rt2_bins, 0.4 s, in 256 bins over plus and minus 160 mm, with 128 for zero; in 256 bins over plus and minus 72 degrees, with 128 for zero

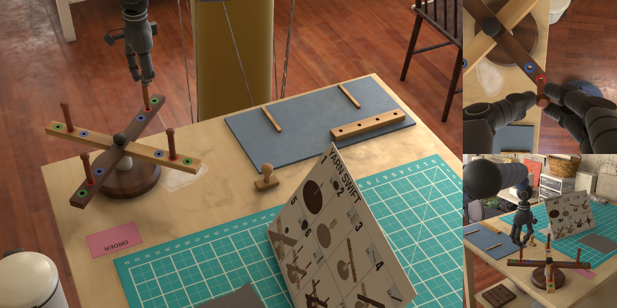R 685 -356 1128, -3 0 -100, -97 -26 3, 8, tips 0 -16 175, 15 14 177, -15 17 177. Base. Camera 2104 -316 2163, -72 9 -69, 15 99 -2

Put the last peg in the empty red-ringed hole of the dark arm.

0 127 128 120 128 128 128 255 128 128 128 128 128 128 128 128 128 128 128 128
